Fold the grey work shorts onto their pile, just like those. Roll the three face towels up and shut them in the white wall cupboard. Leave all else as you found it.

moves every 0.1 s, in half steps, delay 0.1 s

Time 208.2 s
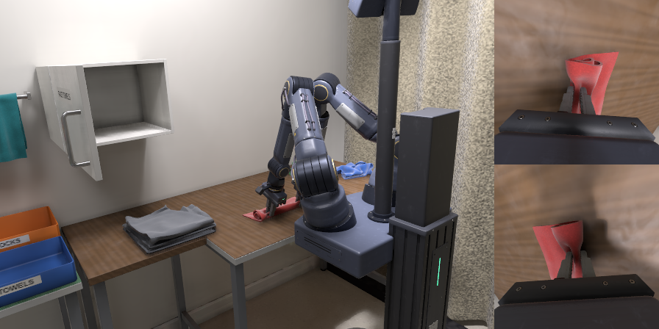C517 R546666637481595526554532422015e566538594 L512666614483595528444467576012e541537578

R503508495e508502523 L505506495496502499497
R508514492495500495500e546496585 L509510489491500496500
R506504492490500492500e596494642 L506500492490500494500e349498464
R506494498489502491500e610500644 L503492497490500494500
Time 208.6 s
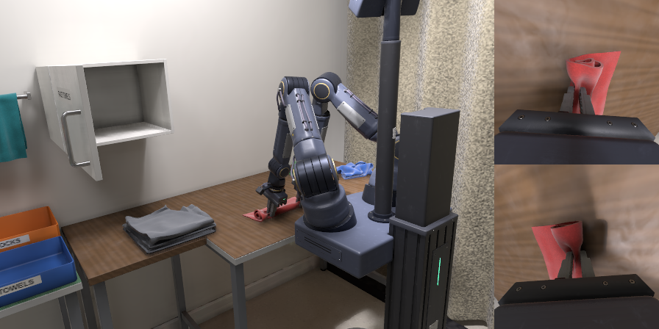C517 R547667636483596524554530422014e576536609 L513667613484596524444471578011e525536575

R507494496487500489496 L503492495488502493500
R509496494484500488500 L506492490483502490497
R510494491477500485497 L508490490477500485506
R509492489472500481497 L509490489472500481500
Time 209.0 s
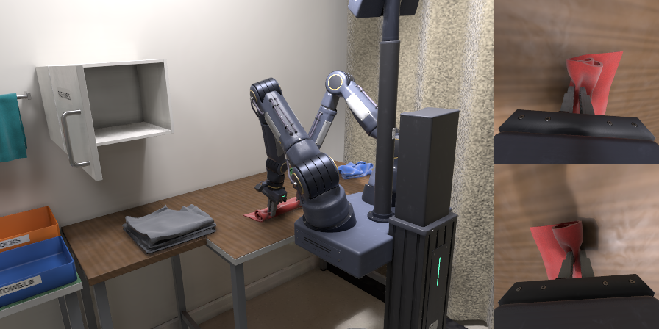C517 R547665635490598515556518419013e591539627 L514665612490598515444482581010e506539568

R510490491470498479497 L508490490470500479500
R508490490470498479497 L506490490471498479500
R506488492471498479497 L506488490471498479500
R504488493471498479500 L506488490472498481500
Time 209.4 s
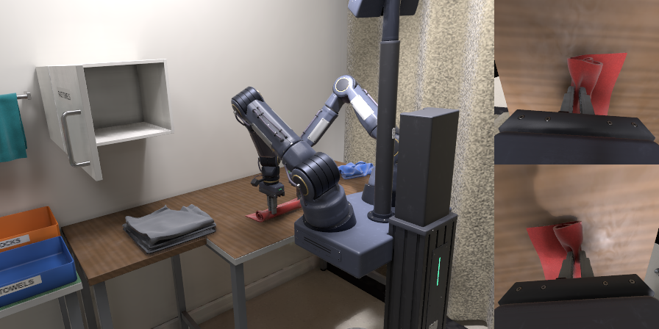C517 R549663634505600494557493418011e598546637 L516663610505600494442507581011e494547565

R503488495472498481497 L506488492472498481500
R503490497472498481500 L504490493472498481500
R503492497472498481500 L504492493472498481500
R501494498470498479500 L505494495471498479500
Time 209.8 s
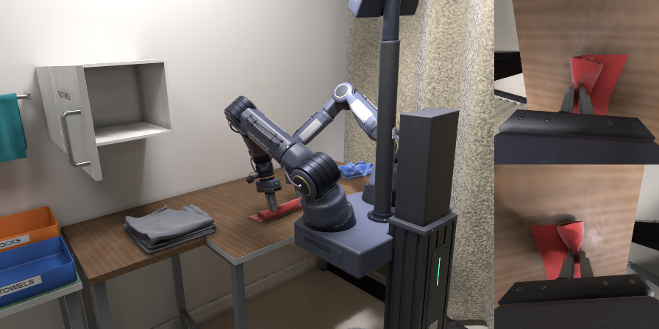C517 R549661633519595475556468423011e596555642 L517661609519595474444532576011e490555567

R499494498472498481500 L503496497471500479500
R500496500472500481500 L499496498472500481500
R499498502471500479500 L496498501472500481506
R496498507471500479500 L495498505472500481500
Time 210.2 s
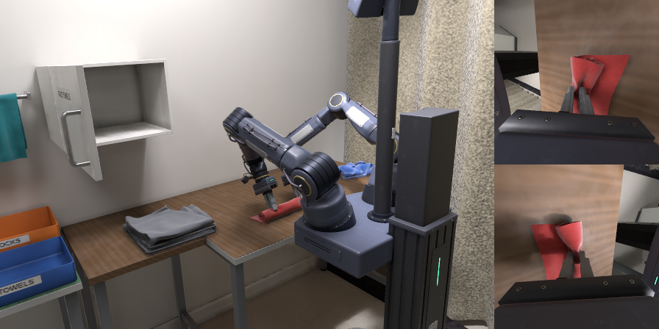C517 R549660633532584456550446433011e591566644 L517660609532584456450554567010e489565573

R494500510473500478500 L494500510471500479500
R494500510473500478500 L492500510472500481500
R492500510474500480500 L491500511472500481506
R491502511477500485500 L489502511479500485500
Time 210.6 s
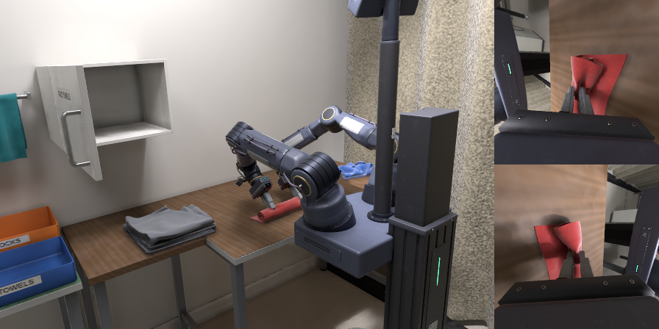C517 R547660635544568441540427445011e583581644 L515660611544568441459573554009e491581580

R490508515487500489500 L487508514487500491500
R488516518497500497500 L488516516498500499500
R488522518508500506500 L488522518508500506500
R493518512513500509500 L491520513511500509500
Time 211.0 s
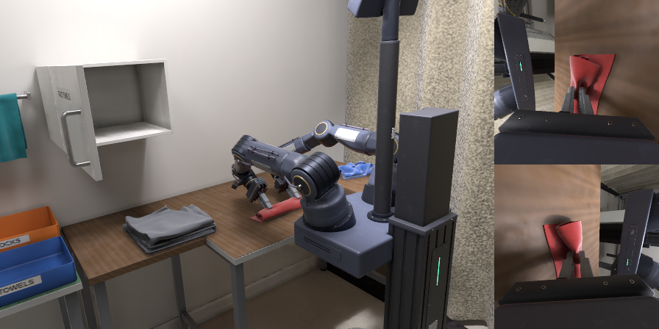C517 R545663639547561436536421451011e578591641 L512663615548561437464579549009e495589583

R497510505 L495510505
hold
hold
hold
